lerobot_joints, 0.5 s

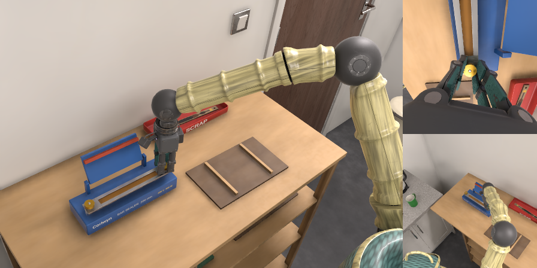R joints 147 8 28 93 -24 -62 160, 756 -53 103, 1 0 -100, 79 -61 0, 23. Torso joints 462. Base. Camera 249 664 1054, 35 -64 -68, -83 -55 9
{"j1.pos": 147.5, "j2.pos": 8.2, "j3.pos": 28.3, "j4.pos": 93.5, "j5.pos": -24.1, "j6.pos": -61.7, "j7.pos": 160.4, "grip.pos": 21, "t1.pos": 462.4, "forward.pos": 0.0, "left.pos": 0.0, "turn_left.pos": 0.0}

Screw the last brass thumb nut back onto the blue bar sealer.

{"j1.pos": 145.8, "j2.pos": 11.0, "j3.pos": 31.9, "j4.pos": 93.4, "j5.pos": -28.6, "j6.pos": -63.4, "j7.pos": 144.4, "grip.pos": 32, "t1.pos": 462.5, "forward.pos": 0.1, "left.pos": 0.0, "turn_left.pos": 0.0}
